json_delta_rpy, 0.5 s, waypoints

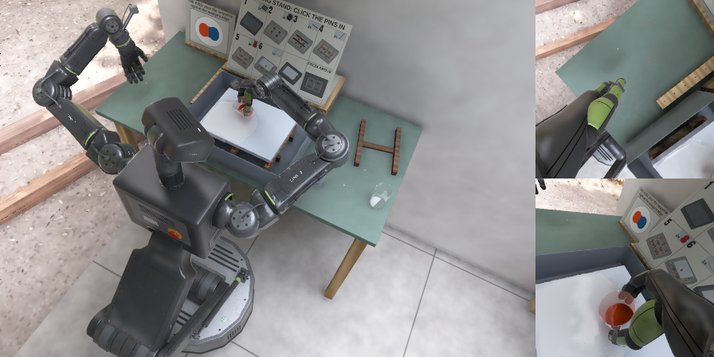R 464 23 948, -15 17 -97, 76 64 -1, 46, tips 14 10 124, 24 71 125, 7 71 125, -10 43 56, -22 42 51. L 389 343 1012, 9 -78 -61, -14 -62 77, 28, tips 56 -103 74, 27 -143 97, 4 -150 106, -17 -145 98, -40 -123 85. Base. Camera -415 -460 2002, 51 21 -84, 46 -89 6

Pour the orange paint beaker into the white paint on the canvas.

{"right": {"position": {"x": 1.0, "y": 1.1, "z": -1.9}, "rotation": {"roll": -5.9, "pitch": -5.0, "yaw": 2.6}, "grip": 0.33, "thumb": {"thumb_x": 1.2, "thumb_y": 19.1, "thumb_z": -2.0}, "index": {"index_x": -0.9, "index_y": -7.7, "index_z": -1.1}, "middle": {"middle_x": -0.4, "middle_y": -10.1, "middle_z": -3.1}, "ring": {"ring_x": -0.1, "ring_y": 0.3, "ring_z": -0.1}, "little": {"little_x": 0.4, "little_y": 0.0, "little_z": -0.1}}, "left": {"position": {"x": 0.0, "y": 0.2, "z": -0.3}, "rotation": {"roll": 0.1, "pitch": -0.1, "yaw": 0.0}, "grip": 0.30, "thumb": {"thumb_x": 0.5, "thumb_y": -0.2, "thumb_z": -0.3}, "index": {"index_x": -0.6, "index_y": 0.6, "index_z": 0.4}, "middle": {"middle_x": 0.0, "middle_y": -3.2, "middle_z": -4.2}, "ring": {"ring_x": -0.1, "ring_y": 0.4, "ring_z": 0.2}, "little": {"little_x": 0.2, "little_y": 0.0, "little_z": 0.1}}}
